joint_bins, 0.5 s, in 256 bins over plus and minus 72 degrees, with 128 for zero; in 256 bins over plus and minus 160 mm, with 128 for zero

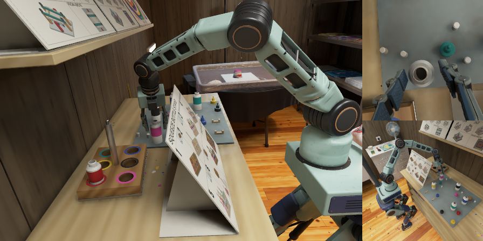R joints -17 42 -49 86 13 53 55, 574 -240 939, 5 -37 -93, -99 -14 1, 60. Torso joints 277. Base. Camera 432 651 1342, 4 -92 -40, -100 -1 -7

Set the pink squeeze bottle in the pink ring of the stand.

128 128 128 128 128 128 128 75 128 128 128 128
